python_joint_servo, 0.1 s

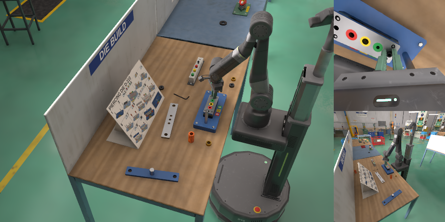R joints -5 17 125 0 37 152, 324 -44 83, 1 0 -100, 54 -84 0, 12. Torso joints 475. Base. Camera 82 1444 1493, 24 -65 -72, -95 -32 -2
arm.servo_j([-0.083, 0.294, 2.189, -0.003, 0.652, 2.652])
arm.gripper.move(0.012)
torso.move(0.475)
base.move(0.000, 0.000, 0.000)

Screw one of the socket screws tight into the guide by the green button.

arm.servo_j([-0.083, 0.293, 2.188, -0.005, 0.656, 2.932])
arm.gripper.move(0.022)
